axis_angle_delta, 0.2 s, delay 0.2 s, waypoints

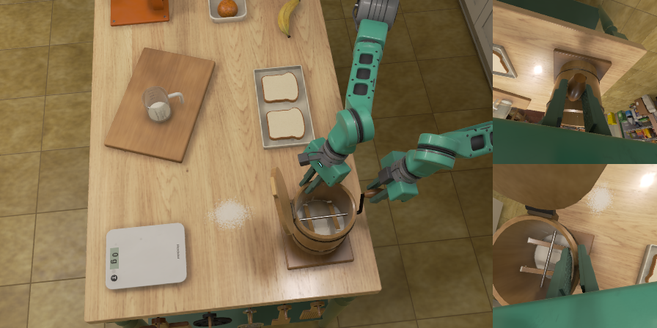R 429 -120 174, 48 -13 -87, -26 -97 0, 13. L 331 20 170, 31 -28 -91, 70 71 2, 25. Base. Camera 905 112 1402, -32 -29 -90, -64 76 -2

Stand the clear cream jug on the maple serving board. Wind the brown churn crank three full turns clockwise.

right position: -0.2 0.2 0.0; rotation: 0.29 -0.21 0.93 1.1; gripper: 0.7
left position: -2.3 -2.0 -8.1; rotation: -0.18 0.97 0.16 0.8; gripper: 1.6
base: 0.0 0.0 0.0
